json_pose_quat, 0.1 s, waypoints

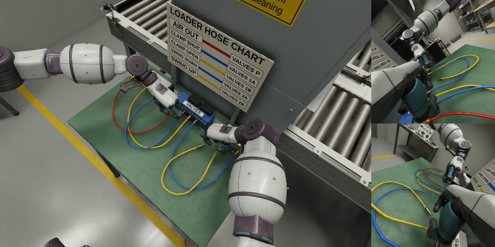R 842 -210 950, 1 0 -100, -3 100 0, 9, tips 24 38 133, 26 79 135, 9 55 93. L 835 12 955, 9 -28 -96, -9 95 -29, 9, tips 24 -37 134, 26 -79 135, 9 -54 93. Base. Camera 461 -324 1746, 42 29 -86, 65 -76 6
{"right": {"position": [0.842, -0.210, 0.950], "rotation": [0.003, -0.015, 1.000, 0.000], "gripper": 0.009, "thumb": [0.024, 0.038, 0.133], "index": [0.026, 0.079, 0.135], "middle": [0.009, 0.055, 0.093]}, "left": {"position": [0.835, 0.012, 0.955], "rotation": [0.038, -0.051, 0.988, -0.143], "gripper": 0.009, "thumb": [0.024, -0.037, 0.134], "index": [0.026, -0.079, 0.135], "middle": [0.009, -0.054, 0.093]}, "base": [0.000, 0.000, 0.000]}

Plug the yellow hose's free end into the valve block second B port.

{"right": {"position": [0.847, -0.184, 0.943], "rotation": [0.004, -0.015, 1.000, 0.005], "index": [0.026, 0.079, 0.136]}, "left": {"position": [0.848, 0.063, 0.952], "rotation": [0.046, -0.064, 0.980, -0.182], "thumb": [0.025, -0.038, 0.133]}}
